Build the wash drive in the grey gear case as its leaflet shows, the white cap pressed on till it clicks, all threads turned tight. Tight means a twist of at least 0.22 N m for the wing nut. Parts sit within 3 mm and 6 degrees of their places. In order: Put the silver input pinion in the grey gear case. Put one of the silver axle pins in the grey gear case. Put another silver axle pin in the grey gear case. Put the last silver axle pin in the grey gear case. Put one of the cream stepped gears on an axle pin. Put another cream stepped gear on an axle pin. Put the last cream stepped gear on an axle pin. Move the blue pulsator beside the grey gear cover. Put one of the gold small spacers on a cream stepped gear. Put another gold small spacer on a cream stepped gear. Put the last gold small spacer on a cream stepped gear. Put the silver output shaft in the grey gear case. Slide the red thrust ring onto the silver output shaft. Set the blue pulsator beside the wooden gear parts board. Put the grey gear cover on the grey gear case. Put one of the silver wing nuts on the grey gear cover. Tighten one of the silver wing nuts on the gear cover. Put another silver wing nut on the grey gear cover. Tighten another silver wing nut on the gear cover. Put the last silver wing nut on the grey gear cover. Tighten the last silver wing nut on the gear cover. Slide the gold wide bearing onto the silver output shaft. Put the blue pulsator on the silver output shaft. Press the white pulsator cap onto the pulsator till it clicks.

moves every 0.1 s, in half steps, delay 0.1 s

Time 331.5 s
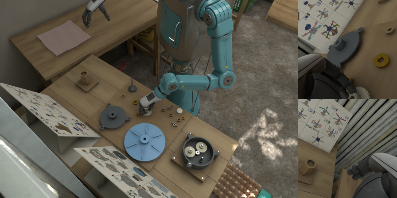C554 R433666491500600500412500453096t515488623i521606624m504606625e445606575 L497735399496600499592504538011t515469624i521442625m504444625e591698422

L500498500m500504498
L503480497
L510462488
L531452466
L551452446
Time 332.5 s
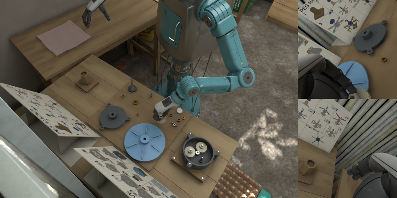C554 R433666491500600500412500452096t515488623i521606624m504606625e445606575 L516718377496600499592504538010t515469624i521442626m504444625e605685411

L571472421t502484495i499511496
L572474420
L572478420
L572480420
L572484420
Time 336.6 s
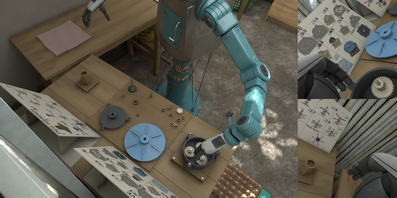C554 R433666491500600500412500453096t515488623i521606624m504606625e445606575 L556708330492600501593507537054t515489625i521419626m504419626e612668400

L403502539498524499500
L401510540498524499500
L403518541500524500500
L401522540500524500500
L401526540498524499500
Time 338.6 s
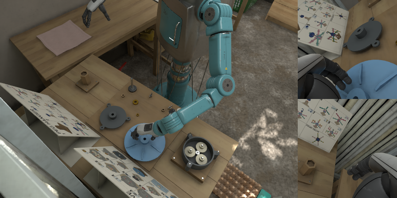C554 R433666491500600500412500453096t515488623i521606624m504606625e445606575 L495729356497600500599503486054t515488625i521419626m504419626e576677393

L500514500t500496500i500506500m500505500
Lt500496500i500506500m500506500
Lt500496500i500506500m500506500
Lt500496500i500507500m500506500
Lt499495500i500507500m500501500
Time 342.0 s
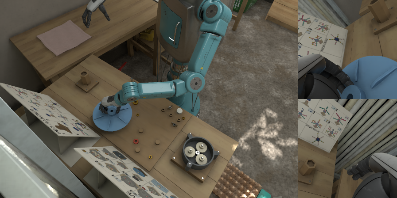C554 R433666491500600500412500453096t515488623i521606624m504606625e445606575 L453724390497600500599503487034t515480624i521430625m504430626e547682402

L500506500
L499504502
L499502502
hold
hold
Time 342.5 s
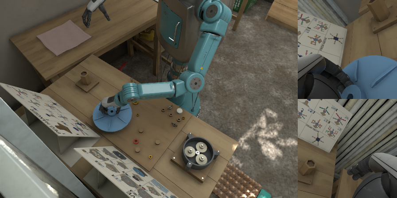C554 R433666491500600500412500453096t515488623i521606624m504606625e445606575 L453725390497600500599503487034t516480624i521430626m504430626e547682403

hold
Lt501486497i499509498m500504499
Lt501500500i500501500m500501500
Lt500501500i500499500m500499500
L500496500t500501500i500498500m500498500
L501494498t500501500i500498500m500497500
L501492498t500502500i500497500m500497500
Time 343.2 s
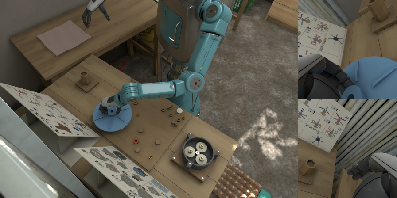C554 R433666491500600500412500453096t515488623i521606624m504606625e445606575 L453725390497600500599503487039t517482625i521428626m504428626e547682403

L502486501t499507500i500492500m500492500
L502478501t499508500i500490500m500490500
L500470500t499506500
L500466500
L500478500
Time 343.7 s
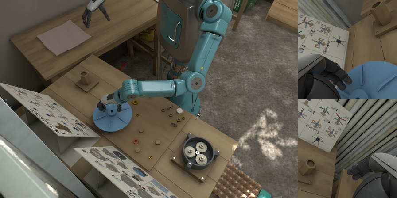C554 R433666491500600500412500453096t515488623i521606624m504606625e445606575 L453719390497600500599503487057t515490625i521418626m504417626e547681401

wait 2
Lt500499500
L500500500
Lt500502500i499496500m500505498
Lt500509501i498489501m501522488
Lt500517499i496482499m502534470
Lt500519498i495482497m502532456
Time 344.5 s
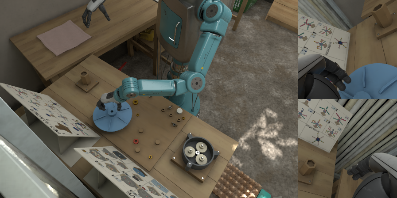C554 R433666491500600500412500453096t515488623i521606624m504606625e445606575 L453717390497600500599503487059t515493625i520412626m504425622e547680401

Lt500514498m502517463
Lm501505479
Lm500501492
hold
hold
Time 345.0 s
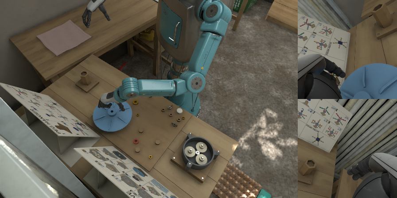C554 R433666491500600500412500453096t515488623i521606624m504606625e445606575 L453717390497600500599503487071t515512623i516395623m506456575e547680401

hold
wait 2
L513494485500494500500t500493501i500508502
L528488469500486500500t500488501i500515502
L540494458500480500500t500486500i500517496
L545504452500478500500t500488496i500513492
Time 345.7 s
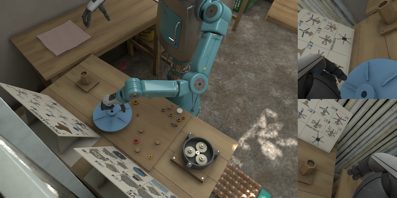C554 R433666491500600500412500453096t515488623i521606624m504606625e445606575 L457716385497600500600503494057t515503624i516406625m506457574e550680399

L547510450500478500500t500488489i500511484
L545512449500476500500t501488484i501511487
L545514449500476500500t501490486i501510491
L545514452500478500500t501489492i501510497
L545514452499478502500t500489497i500506499
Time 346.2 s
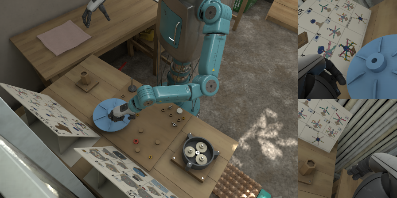C554 R433666491500600500412500453096t515488623i521606624m504606625e445606575 L469718372497600500599503516028t517484608i517426608m506457574e561681397

L545516452500476500500t501490499i501505500
L544518451500476500500t500497500i500501500
L544520451500476500500t500501499i501504499m500500499
L547520450500478500500t499505500i500502500m500499500
L545520452500478500500t500498500i500502500
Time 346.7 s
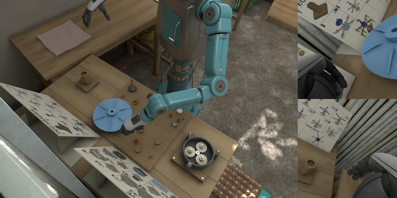C554 R433666491500600500412500453096t515488623i521606624m504606625e445606575 L482723358496600499593504537016t517476606i517433607m506457574e571682396

L544520451499478502500m500500501
L544522453500478500500t501496500
L544522453500476500500t500498499i500503499m500501500
L543524452500476500500t501493497i502508497m500500497
L543528452498478499500t500500499i500501500m500500499
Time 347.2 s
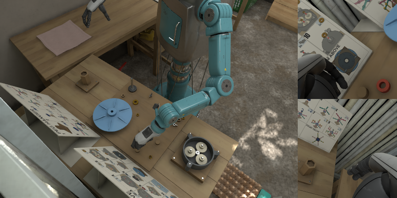C554 R433666491500600500412500453096t515488623i521606624m504606625e445606575 L494729345496600498583504556012t517473606i518435607m506457574e577682396

L540530455497480500500t500500501i499498501m500500501
L531532466499484502500i499496502m500500502
L521532478500490500500
L511520491
L503506497498498499500
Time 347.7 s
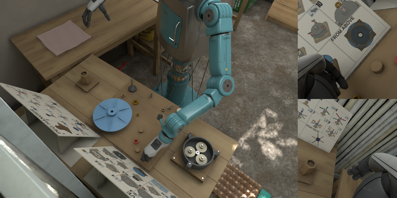C554 R433666491500600500412500453096t515488623i521606624m504606625e445606575 L502737336496600498574505567011t517472606i518434608m506457574e578683397

hold
hold
L497514503
L497528503
L499528502
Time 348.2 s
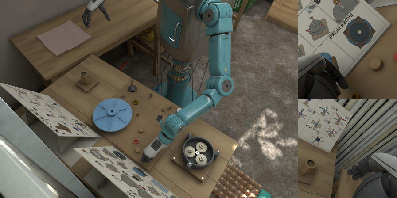C554 R433666491500600500412500453096t515488623i521606624m504606625e445606575 L502739336497600497574505568011t517472606i518434608m506457574e578683398

L500522500
L499512502
hold
L500502500
hold
Lt500497500i500503500
Lt500495500i500505500
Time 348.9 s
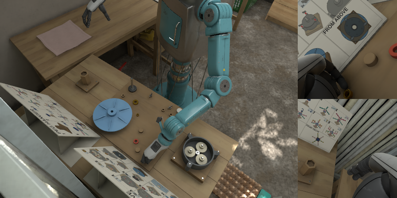C554 R433666491500600500412500453096t515488623i521606624m504606625e445606575 L502743336497600497574505568011t517472606i518434608m506457574e576684399

hold
Li501505500
Li501505500
Lt501499500i501505500
Lt501502500i500501499
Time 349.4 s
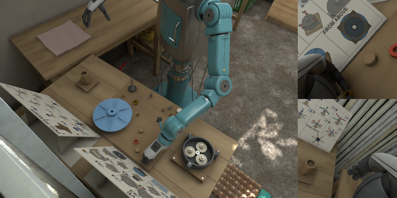C554 R433666491500600500412500453096t515488623i521606624m504606625e445606575 L502743336497600497574505568003t517467606i519441608m506457574e576684399

Lt501499499i500502498m500500498
Lt500498498i500502498m500500497
Lt500496499i500504499m500500497
Lm500500497
Lt500497499m500500497
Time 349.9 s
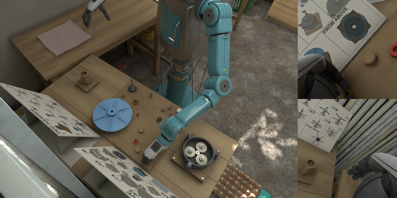C554 R433666491500600500412500453096t515488623i521606624m504606625e445606575 L502743336497600497574505568002t518467606i518442608m506457571e576684399

Lt500496499i501505498m500500497
L500498500m500500497
L502484501
L507466501500498500500t500496498m500500497
L528450500502488501500
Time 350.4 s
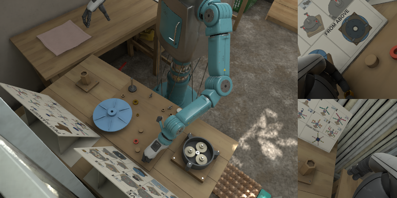C554 R433666491500600500412500453096t515488623i521606624m504606625e445606575 L502741336497600497573505568002t518467606i518442608m506456567e577684399

L551444501502480501500m500500497
L570446504500474500500
L580450504500470500500
L584456505501466498500m500499499
L586462504501466498500
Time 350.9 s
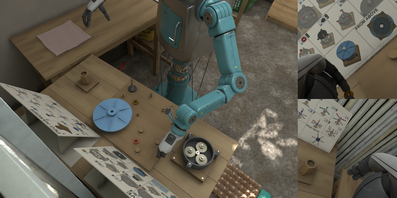C554 R433666491500600500412500452096t515488623i521606624m504606625e445606575 L519727337496600496557505582002t518466606i518442608m506456564e592681400

L586468504501466498500
L586474504501466498500
L580482504501468498500
L570490504500472500500
L553504502500480500500
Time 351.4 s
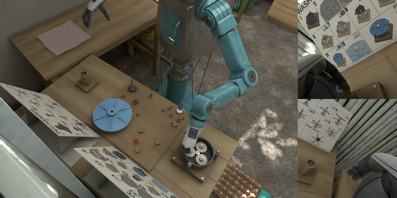C554 R433666491500600500412500453096t515488623i521606624m504606625e445606575 L541719338498600496529505595003t518466606i518442608m506456563e606681407

L533516501501488498500
L514514502501494498500
hold
L500500500
hold
L500500500498500499500
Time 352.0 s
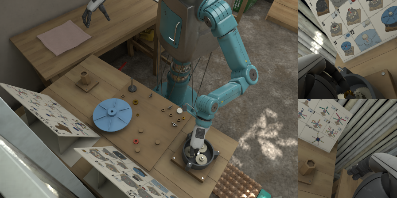C554 R433666491500600500412500453096t515488623i521606624m504606625e445606575 L547721339498600496522504598003t518466606i518442608m506455563e609682411

L497504497496500499500
L495508496494500498500
L497510497496500499500
L498510499
L500508500
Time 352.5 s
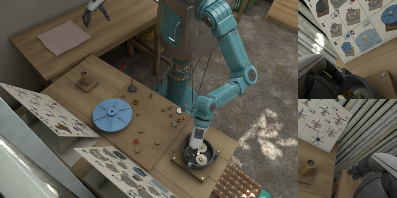C554 R433666491500600500412500453096t515488623i521606624m504606625e445606575 L546723338499600493522507597003t518466606i518442608m506455563e609683412

L500508500
L500510500
L500510500
L500508500
L500508500
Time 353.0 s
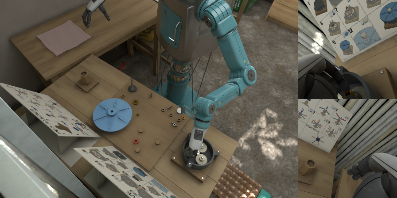C554 R433666491500600500412500453096t515488623i521606624m504606625e445606575 L546725338499600493522507597003t518466606i518442608m506455563e608684412

hold
hold
hold
Lt500498499i501503498
L500498500t500501500i500501500
Li500499500
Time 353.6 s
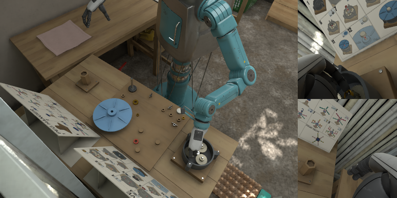C554 R433666491500600500412500453096t515488623i521606624m504606625e445606575 L546726338499600493522507597003t518466606i519442608m506455563e608684413

L500498500t500502500i500498500
L502496501t500502500i500497499
L499492502t500503500i500497500
L499474502t500505501i499494500m500501504
L495456506t500503500i499495500m500500506
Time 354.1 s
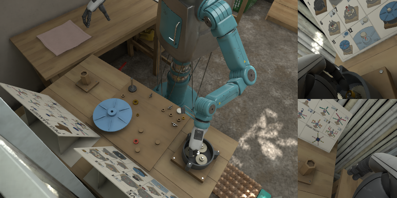C554 R433666491500600500412500453096t515488623i521606624m504606625e445606575 L546725338499600493522507597007t518469606i518439608m506455563e608684412

L475452524m500500506
L451458543m500500506
L434474557m500501505
L426492566
L425506568m500500502
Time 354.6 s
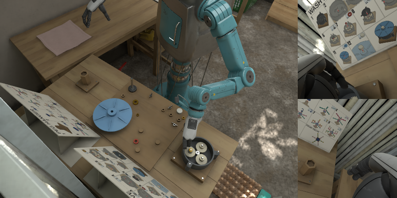C554 R433666491500600500412500453096t515488623i521606624m504606625e445606575 L537714346499600492522508597012t518472606i517434608m506456572e605684410

L425512568
L425518568
L425522568e444528508
L426526566e440526512
L428528565503500500500e438528521
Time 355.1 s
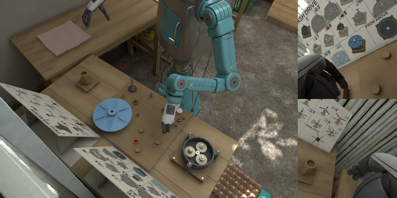C554 R433666491500600500412500453096t515488623i521606624m504606625e445606575 L517718365499600492521508597012t518472606i517434608m506457574e591692412

L428530565e437526526
L428532565502500501500
L428534565503500503500
L432536563
L440538557
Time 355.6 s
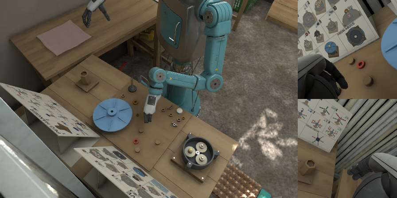C554 R433666491500600500412500453096t515488623i521606624m504606625e445606575 L497726383499600494521506598012t518472606i517434608m506457574e573699419

L449538546503500500500
L463534532
L479530519502502501500
L492518509
hold
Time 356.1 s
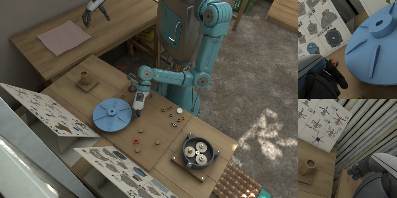C554 R433666491500600500412500453096t515488623i521606624m504606625e445606575 L485736394499600496521505598012t518472606i517434608m506457574e563701426

hold
L500500500
L500502500
L500514500
L500528500e506500499
L500530500e506502499
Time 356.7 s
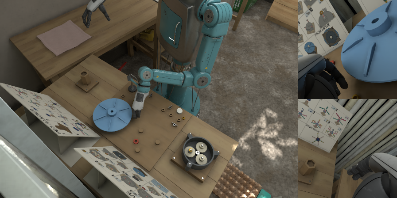C554 R433666491500600500412500453096t515488623i521606624m504606625e445606575 L485738394499600496522504598012t518472606i517434608m506457574e564702427

L501526498e504502501
hold
L502504501
hold
Lt499500500
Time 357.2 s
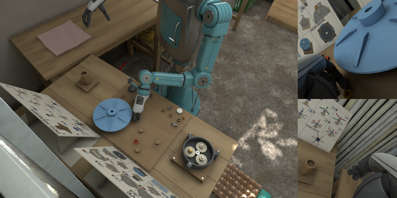C554 R433666491500600500412500453096t515488623i521606624m504606625e445606575 L485743394499600496522504598012t518472606i517434608m506457574e565702427

Lt499498501i500503500
Lt500495501i501505500
Lt500496500i500505500
Lt500497500i500505500
Lt500498500i500505500
Li501505500
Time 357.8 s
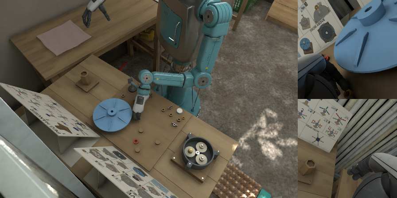C554 R433666491500600500412500453096t515488623i521606624m504606625e445606575 L485743394499600496522504597005t518468606i518439608m506457574e565702427

Lt500502499i500501499
Lt500499498i500502498m500500499
Lt501497498i501503497m500500497
hold
Lt500497499i500504499m500500497
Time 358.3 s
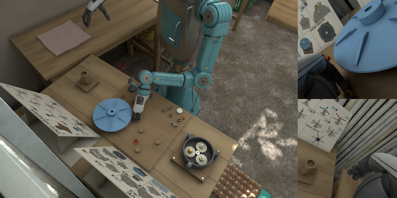C554 R433666491500600500412500453096t515488623i521606624m504606625e445606575 L485743394499600496522504597003t518468605i518441607m506456573e565702427

Li500504499m500500497
Li501505499m500500497
L498496499t500497499m500500497
L501480498i501505498m500500497
L506464492
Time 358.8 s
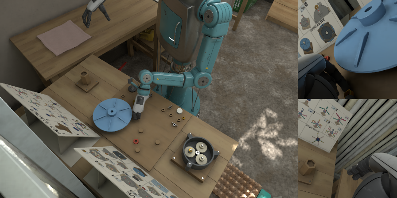C554 R433666491500600500412500453096t515488623i521606624m504606625e445606575 L485743394499600496522504597002t518466606i519442608m507456568e565702427

L530456473m500500497
L553456453
L568460440
L574462434m500499498e567478457
L576466434500504500500
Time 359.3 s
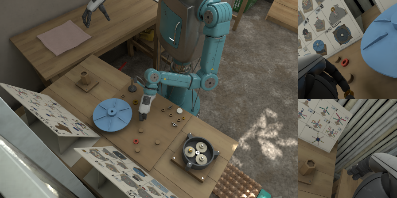C554 R433666491500600500412500452096t515488623i521606624m504606625e445606575 L495732385498600496522504597002t518466606i518442608m507456564e573700421

L575468432500506500500
L575470432500508500500
L578472432500510500500
L578474432498514499500
L578476432498518499500
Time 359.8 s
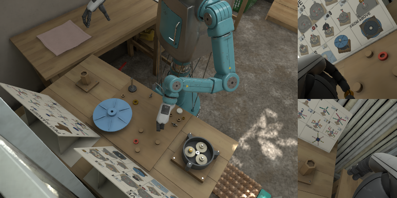C554 R433666491500600500412500453096t515488623i521606624m504606625e445606575 L516723367498600496528504596003t518466606i518442608m507455563e593691412

L578478432500524500500
L578480432500530500500
L574482434500532500500
L567484439500534500500
L562488445500536500500
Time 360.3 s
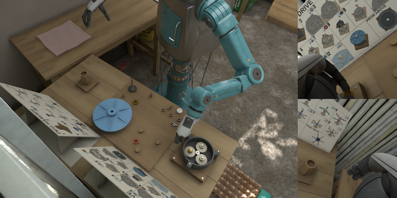C554 R433666491500600500412500452096t515488623i521606624m504606625e445606575 L536718348497600497550504586003t518466606i518442608m507455563e613676408

L557494451500536500500
L550498456498536499500
L545502459498536499500
L542508462500536500500
L539514465500536500500
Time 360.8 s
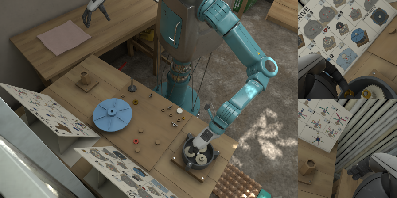C554 R433666491500600500412500453096t515488623i521606624m504606625e445606575 L551716335497600497576504565003t518466606i518442608m507455563e620664404

L529520475499528502500
L517528486499518502500
L508520494500510500500
hold
hold
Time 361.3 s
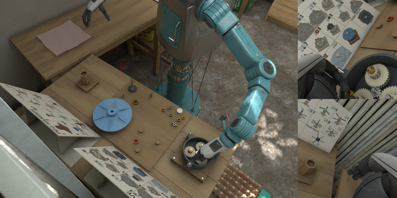C554 R433666491500600500412500453096t515488623i521606624m504606625e445606575 L558721329495600498588505547003t518466606i518442608m507455563e616664401

hold
L500504500496500499500
L500508500491500498500
L500510500491500498500
L500508500
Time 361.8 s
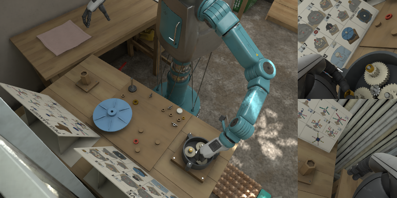C554 R433666491500600500412500453096t515488623i521606624m504606625e445606575 L558722329496600494589506546003t518466606i518442608m507455563e616665402

L500508500497500500500
L498508499
L500508500
L500510500
L500510500
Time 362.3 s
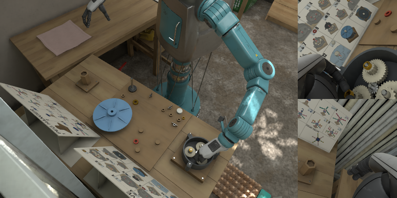C554 R433666491500600500412500453096t515488623i521606624m504606625e445606575 L558724329496600492588507546003t518466606i518442608m507455563e616666402

L500510500
L500506500
hold
hold
Lt499499500i500503499
Lt500501500i500501500
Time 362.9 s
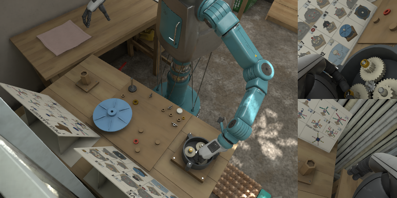C554 R433666491500600500412500453096t515488623i521606624m504606625e445606575 L558726329496600492589507546003t518466606i518442608m507455563e616667403

Li500499500
L500498500t500502500i500498500
L500496500t500502500i500497500
L500490500t500503501i500497500
L500472500t499505500i499494499m500501504
